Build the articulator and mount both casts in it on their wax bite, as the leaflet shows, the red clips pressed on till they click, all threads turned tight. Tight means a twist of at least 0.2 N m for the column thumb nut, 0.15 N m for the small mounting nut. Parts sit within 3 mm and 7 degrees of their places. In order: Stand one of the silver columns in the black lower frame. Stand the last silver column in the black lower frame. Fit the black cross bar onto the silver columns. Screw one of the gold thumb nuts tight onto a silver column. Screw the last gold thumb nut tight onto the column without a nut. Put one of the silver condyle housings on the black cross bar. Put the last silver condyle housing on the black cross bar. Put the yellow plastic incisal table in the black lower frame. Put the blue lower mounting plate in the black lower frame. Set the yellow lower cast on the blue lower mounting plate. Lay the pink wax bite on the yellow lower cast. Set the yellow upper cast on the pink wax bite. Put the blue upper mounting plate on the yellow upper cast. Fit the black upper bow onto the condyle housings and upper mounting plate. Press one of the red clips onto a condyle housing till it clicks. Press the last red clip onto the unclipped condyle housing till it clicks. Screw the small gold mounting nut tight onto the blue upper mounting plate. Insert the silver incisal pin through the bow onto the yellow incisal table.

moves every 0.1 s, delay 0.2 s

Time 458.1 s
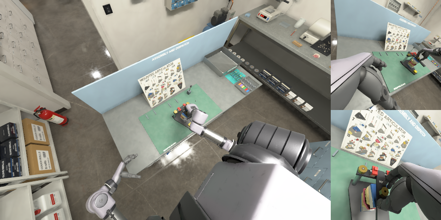C566 R543699334501600502473499596036t515521624i523572626m505573625r489540566l473537560e607637253 L458678243582555515532479407096t515512623i526395624m505394625r484394622l460398603e487651160 E452566

R500497502500450502500t500499500i500500499l500500501
R500498501499455502500i500500499m500499500
R499499500499459501500i500501500
R500500501499465501500
R502502500499472501500
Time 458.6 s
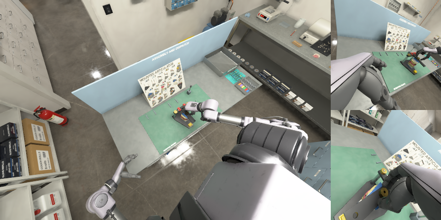C566 R543698334498600502410497543032t515523624i523570625m505571625r489540566l473537559e625615282 L458678243582555515532479407096t515512623i526395624m505394625r484394622l460398603e487651160 E452566

R502501500499483501500
R501501500499492500500
hold
R500500500
Rm500499500
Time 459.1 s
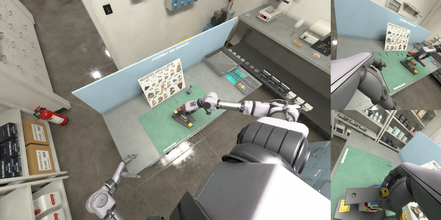C566 R544699334496600501400496496033t515523624i523571625m505571625r489540566l473537560e624608295 L458678243582555515532479407096t515512623i526395624m505394625r484394622l460398603e488651160 E452566

Rt500503500i500496500m500496500
Rt500504500i500495500m500495500
Rt500504500i500495500m500495500
Rt500504500i500495500m500495500
Rt500503500i500495500m500495500
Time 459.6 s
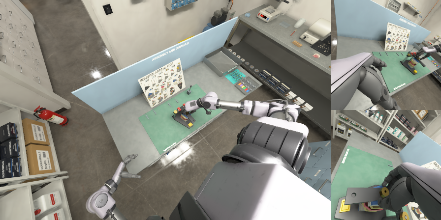C566 R544699334496600500400496495028t515525624i522568625m505568625r489540566l473537560e624608296 L458678243582555515532479407096t515512623i526395624m505394625r484394622l460398603e488651160 E452566

Rt500503500i500495500m500500499
Rt500504501i500499500m500501500
Rt500501499i500498499m500498499
Rt501514496i499491497m500490497r500500498l500500498
Rt502522491i499485495m500486494r500500497
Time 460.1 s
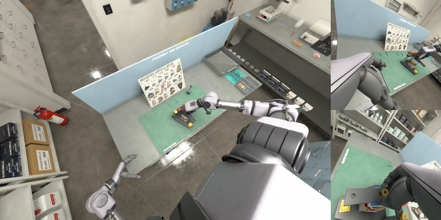C566 R544699334496600500400496495020t515529624i522563626m505565625r489540566l473537560e624608296 L458678243582555515532479407096t515512623i526395624m505394625r484394622l460398603e488651160 E452566

Rt502523492m500487495l500500497
Rr500500497
Rr500500497l500500498
Rl500500498
Rr500500497l500500498
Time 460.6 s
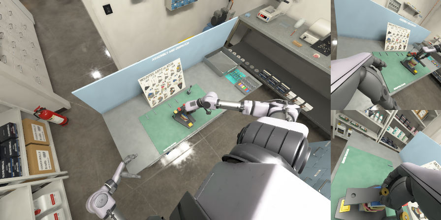C566 R544699334496600500400496495016t515531624i522561625m505562625r489540562l473537557e624608296 L458678243582555515532479407096t515512623i526395624m505394625r484394622l460398603e488651160 E452566

R500500500500505500500
R500501500500511500500r500501497l500501498
R500501499500516500500
R499500499500519500500t503524491m500488495r500501498l500501498
R499500499500522500500t504527489i499486495m500486494r500501498l500501498
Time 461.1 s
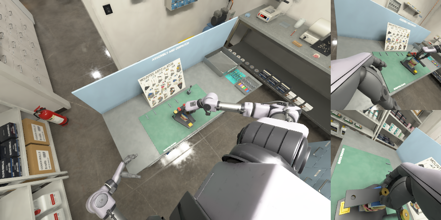C566 R544699334497600500400497505016t514531624i522561625m505562625r488541558l473538554e624609294 L458678243582555515532479407096t515512623i526395624m505394625r484394622l460398603e488651160 E452566

R500500499500524501500t505530487i499484494m500485493r500501499
R500500499501527501500t505532486i499483494m500484493r500501499
R500501499501528500500l500501499
R499501499500528500500m500483492r500501500
R500501500500529500500
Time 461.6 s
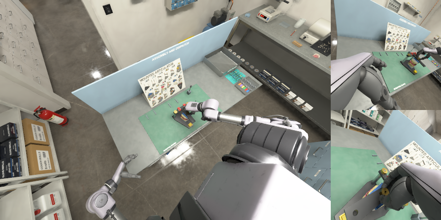C566 R543699334496600502411496546015t514532624i522561625m505563625r488542556l472539552e625616280 L458678243582555515532479407096t515512623i526395624m505394625r484394622l460398603e487651160 E452566

R500501500501530500500
R500501499501529499500
R500501499500527499500
R500501499500527500500
R500501500500525500500
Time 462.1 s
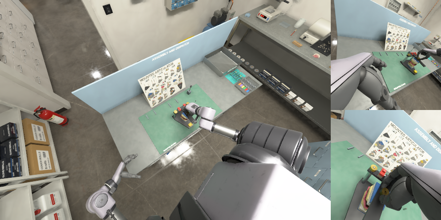C566 R543699334497600503441496580015t514532624i522561625m505563625r488543556l472540551e618628262 L458678243582555515532479407096t515512623i526395624m505394625r484394622l460398603e488651160 E452566

R500501499500523499500t507531486
R500501499500521499500
R500501499500517499500
R501501500500511500500
hold
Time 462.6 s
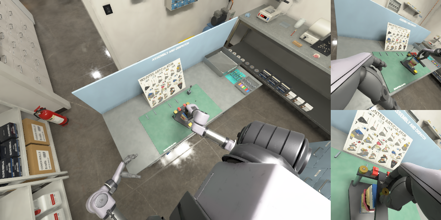C566 R543699334499600504480496598015t513532624i522561625m505563625r488543556l472540551e606638251 L458678243582555515532479407096t515512623i526395624m505394625r484394622l460398603e488651160 E452566

hold
hold
R500501499499507499500
R500501499499513499500t508531486
R500501499500518500500
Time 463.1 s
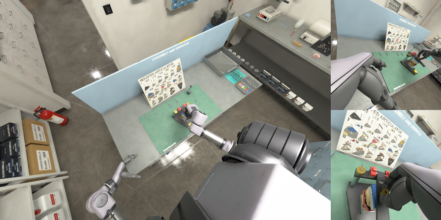C566 R543699334499600504489496599015t513532624i522561625m505563625r488543556l472540551e603639250 L458678243582555515532479407096t515512623i526395624m505394625r484394622l460398603e488651160 E452566

R501501499500519500500
R500501499500518500500
R500501499500516500500
R500501499500510500500
hold
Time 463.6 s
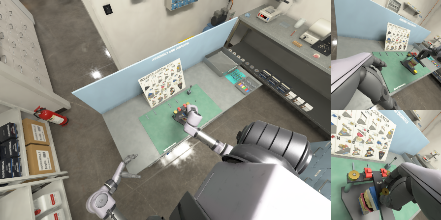C566 R543699334500600504520496598015t513532623i522561625m505563625r488543556l472540551e594644247 L458678243582555515532479407096t515512623i526395624m505394625r484394622l460398603e488651160 E452566

R501501499t510531486
R501501499499501499500
hold
hold
R501501499500496500500
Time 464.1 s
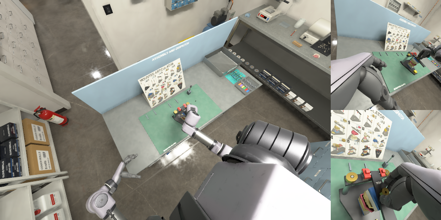C566 R543699334501600504525496597015t513532624i522561625m505563625r488543556l472540551e591645247 L458678243582555515532479407096t515512623i526395624m505394625r484394622l460398603e488651160 E452566

R501501498500490500500
R501501498500485500500
R500501498500484500500
R500501499499485500500
R500501499499487501500i498481492
